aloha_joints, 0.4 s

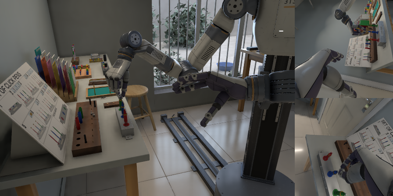R joints 2 30 52 103 40 -94 -26, 384 -605 131, 0 0 -100, 98 -19 0, 0, tips 15 37 124, 16 57 125, 6 44 69, -10 41 61, -22 40 55. L joints 53 -6 -61 63 108 -32 -110, 563 -299 208, 48 -71 -52, 51 71 -49, 96, tips 15 12 123, 21 -106 124, 4 -106 125, -13 -107 122, -28 -104 102. Torso joints 717. Base. Camera 1085 -207 453, -85 -35 -39, -36 93 -4
[0.932, -0.109, -1.071, 1.097, 1.883, -0.566, -1.924, 1.00, 0.015, 0.012, 0.123, 0.021, -0.106, 0.124, 0.004, -0.106, 0.125, -0.013, -0.107, 0.122, -0.028, -0.104, 0.102, 0.028, 0.525, 0.912, 1.796, 0.692, -1.640, -0.450, 0.00, 0.015, 0.037, 0.124, 0.016, 0.057, 0.125, 0.006, 0.044, 0.069, -0.010, 0.041, 0.061, -0.022, 0.040, 0.055, 0.717, 0.000, 0.000, 0.000]

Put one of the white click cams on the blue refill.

[0.932, -0.109, -1.070, 1.097, 1.883, -0.566, -1.924, 1.00, 0.015, 0.012, 0.123, 0.021, -0.106, 0.124, 0.004, -0.106, 0.125, -0.013, -0.107, 0.122, -0.028, -0.104, 0.102, 0.020, 0.515, 0.922, 1.787, 0.702, -1.628, -0.461, 0.01, 0.015, 0.040, 0.123, 0.016, 0.054, 0.124, 0.006, 0.044, 0.069, -0.010, 0.041, 0.061, -0.021, 0.040, 0.055, 0.717, 0.000, 0.000, 0.000]
